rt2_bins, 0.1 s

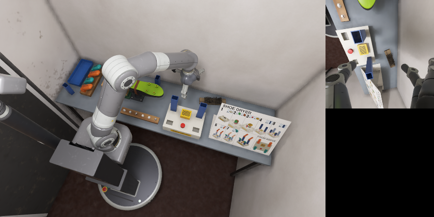R 521 -348 333, 13 -14 -98, 97 -20 15, 126, tips 0 -78 176, 30 125 157, 0 72 178, -30 125 157. Base. Camera -163 -384 1368, 42 13 -90, 29 -96 -1

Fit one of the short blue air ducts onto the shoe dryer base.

0 128 136 124 127 129 156 71 128 129 128 128 128 128 128 125 128 128 128 128 128 128 128
